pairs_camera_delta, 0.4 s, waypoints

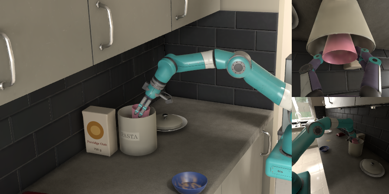R -20 52 1871, -49 77 41, -23 33 -91, 66, tips 0 -43 122, 10 38 123, -10 37 123. Camera 846, -4 -94 -33

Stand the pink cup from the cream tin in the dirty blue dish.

position x=+41 y=-82 z=-56 rotation rx=+1.8 ry=-3.3 rz=+6.1 grip=-15 thumb thumb_x=+0 thumb_y=+5 thumb_z=+0 index index_x=+0 index_y=-4 index_z=+0 middle middle_x=+0 middle_y=-4 middle_z=+0
